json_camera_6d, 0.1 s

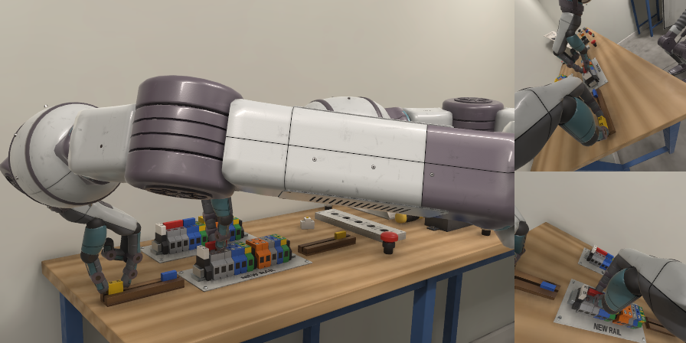R -81 133 1168, -6 96 27, -45 -26 85, 1, tips 22 41 153, 25 68 155, 9 56 79. L -256 194 1047, 0 98 22, -79 14 -60, 11, tips 21 -34 153, 24 -77 155, 9 -55 79. Camera 451, 2 -98 -20
{"right": {"position": [-0.081, 0.133, 1.168], "rotation": [-0.891, 0.072, -0.448, -0.451, -0.264, 0.853], "gripper": 0.001, "thumb": [0.022, 0.041, 0.153], "index": [0.025, 0.068, 0.155], "middle": [0.009, 0.056, 0.079]}, "left": {"position": [-0.256, 0.194, 1.047], "rotation": [0.617, 0.172, -0.768, -0.787, 0.137, -0.602], "gripper": 0.011, "thumb": [0.021, -0.034, 0.153], "index": [0.024, -0.077, 0.155], "middle": [0.009, -0.055, 0.079]}}

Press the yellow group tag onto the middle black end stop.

{"right": {"position": [-0.081, 0.135, 1.168], "rotation": [-0.891, 0.072, -0.449, -0.451, -0.265, 0.853], "gripper": 0.003, "thumb": [0.022, 0.038, 0.153], "index": [0.024, 0.071, 0.155], "middle": [0.009, 0.056, 0.079]}, "left": {"position": [-0.256, 0.194, 1.047], "rotation": [0.617, 0.172, -0.768, -0.787, 0.137, -0.601], "gripper": 0.000, "thumb": [0.024, -0.052, 0.148], "index": [0.027, -0.059, 0.149], "middle": [0.009, -0.055, 0.079]}}
